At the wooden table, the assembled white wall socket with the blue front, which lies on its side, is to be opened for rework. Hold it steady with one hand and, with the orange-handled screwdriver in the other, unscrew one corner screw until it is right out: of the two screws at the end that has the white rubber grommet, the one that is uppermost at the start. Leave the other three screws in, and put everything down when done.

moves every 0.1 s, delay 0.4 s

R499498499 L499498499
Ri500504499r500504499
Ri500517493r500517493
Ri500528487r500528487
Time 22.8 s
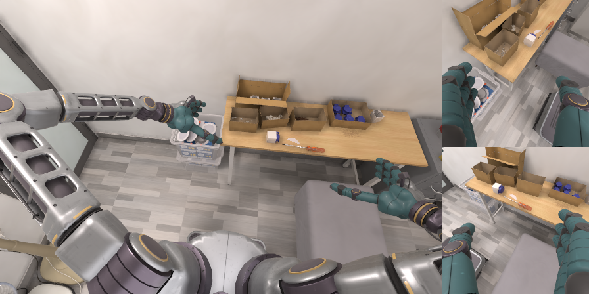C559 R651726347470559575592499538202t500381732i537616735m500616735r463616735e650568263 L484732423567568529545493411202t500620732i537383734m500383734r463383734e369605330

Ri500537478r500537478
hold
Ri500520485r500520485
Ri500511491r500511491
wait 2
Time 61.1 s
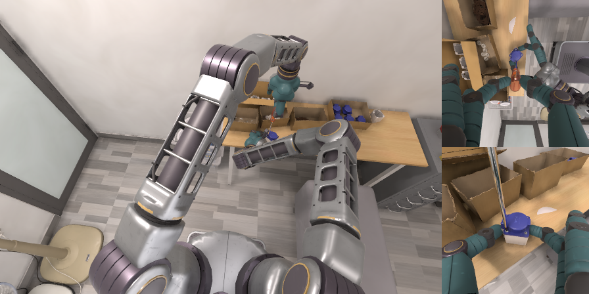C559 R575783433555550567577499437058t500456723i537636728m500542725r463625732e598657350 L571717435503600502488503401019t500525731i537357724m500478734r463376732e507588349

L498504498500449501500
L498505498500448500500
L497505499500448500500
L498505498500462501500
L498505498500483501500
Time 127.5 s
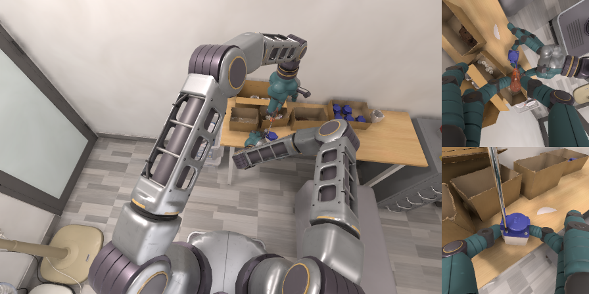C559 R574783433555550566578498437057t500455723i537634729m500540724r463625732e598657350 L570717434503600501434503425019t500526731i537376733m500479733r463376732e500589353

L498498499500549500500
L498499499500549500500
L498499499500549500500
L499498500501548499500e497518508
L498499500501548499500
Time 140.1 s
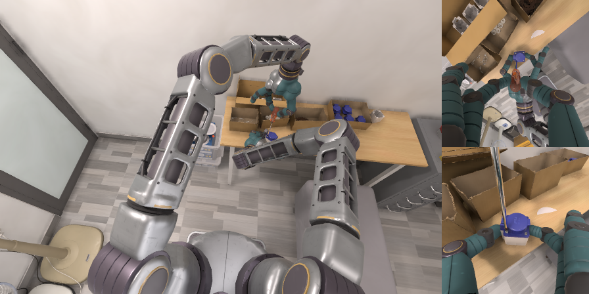C559 R575784433555550566578498437057t500455723i537634729m500540724r463625732e598657351 L571717435500600503573502431019t500526731i537376733m500479733r463376732e492596359

L499502498500462500500
L499502498500462500500
L499502498501465501500
L499502498501478501500
hold
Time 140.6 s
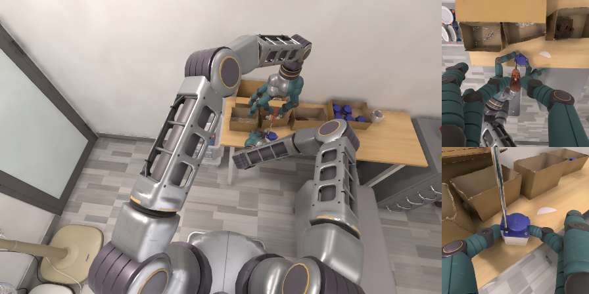C559 R575784433555550567578498437057t500455723i537634729m500540724r463625732e598657350 L570717435498600502600502497019t500526731i537375733m500479733r463376732e497594357

hold
hold
L499501498500500500500
L499499498500503500500
L499499498500522499500e494509508
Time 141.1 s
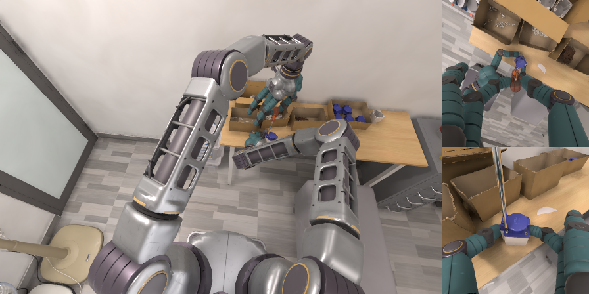C559 R574784433555550567578498437057t500455723i537634729m500540724r463625732e598657351 L570717435497600502593502538019t500526731i537376733m500479733r463376732e502593355

L499500498500542499500
L499499499500551499500
L499499499500551499500
L499499499500550499500
L499499499500550500500e488514510
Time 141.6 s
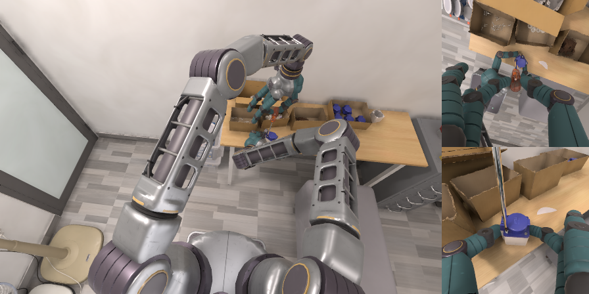C559 R574783433555550566578498437057t500455723i537634729m500540724r463625732e597657351 L570717435497600502599502516019t500526731i537376733m500479733r463376732e500594355

L499499498499550500500
L498499498499549499500
L498499498499548499500
L498499498500548500500e489518510
L498499499500547500500
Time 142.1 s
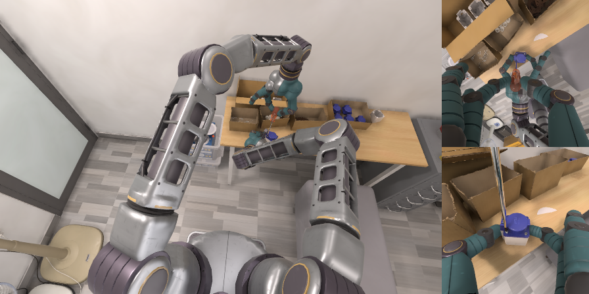C559 R575783433555550566578498437057t500455723i537634729m500540724r463625732e598657350 L571717435500600504569503427019t500526731i537376733m500479733r463376732e493594358

L498499499500547499500
L499499498499547500500
L498499498500546500500e499520507
L499499499500546500500
L498499499500547500500
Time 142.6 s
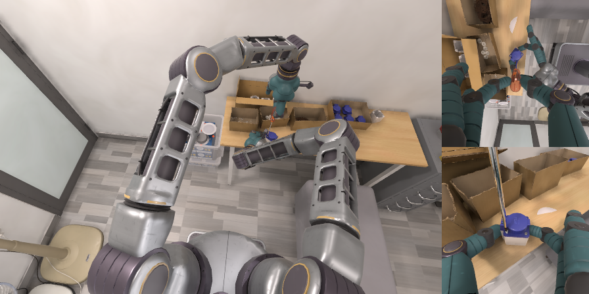C559 R575784433555550566578498437057t500455723i537634729m500540724r463625732e598657350 L571717434503600502483503402019t500526731i537375733m500479733r463376732e486600362

L498499499501547500500
L499499499501546500500e503517504
L498499498500547500500
L498500499500547500500
L498499499501547500500
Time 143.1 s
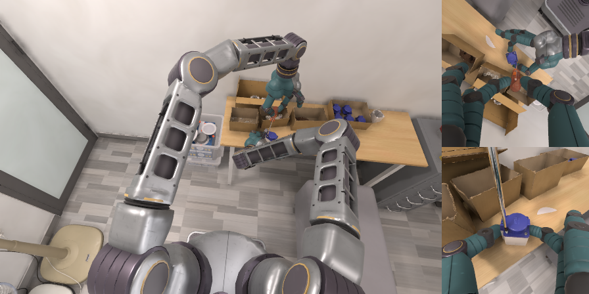C559 R575783433555550566578498437057t500455723i537634729m500540724r463625732e598657350 L570717434503600499411502454019t500526731i537376733m500479733r463376732e483606365

L499499499501547500500
L499499499501546500500e507514501
L499499500501546500500
L498499499501547500500
L499499499501547499500
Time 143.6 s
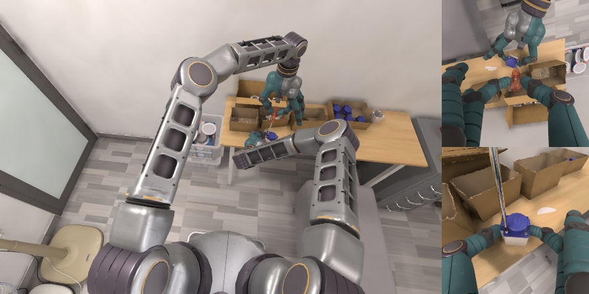C559 R575784433555550566578498437057t500455723i537634729m500540724r463625732e598657350 L570718434501600497409502542019t500526731i537376733m500479733r463376732e483611366

L499499499501544499500e504510502
L498499500501528500500
L499499499501510500500
hold
hold
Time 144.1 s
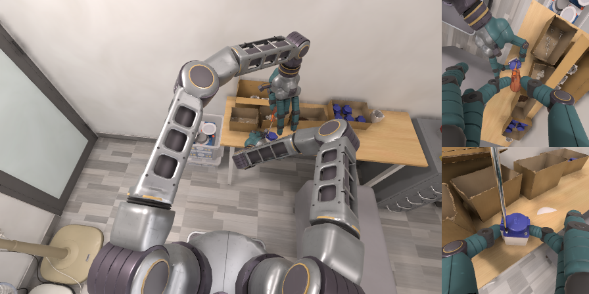C559 R575783433555550566578498437057t500455723i537634729m500540724r463625732e598657350 L570717434498600497476502597019t500526731i537376733m500479733r463376732e484615367

L499502499500493500500
L499505499500488500500
L499505499500485500500
L498505499500485500500
L498505499500485500500
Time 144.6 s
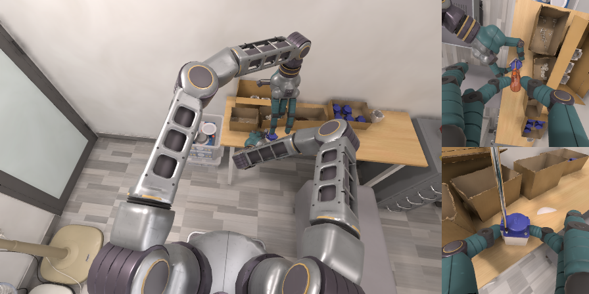C559 R575784433555550566578498437057t500455723i537634729m500540724r463625732e598657350 L570717434498600498493502600019t500526731i537376733m500479733r463376732e484616367

L499505498500485500500
L499505498500485500500
L499505499500485500500
L498504499500485500500
L498504498500485500500e503509502
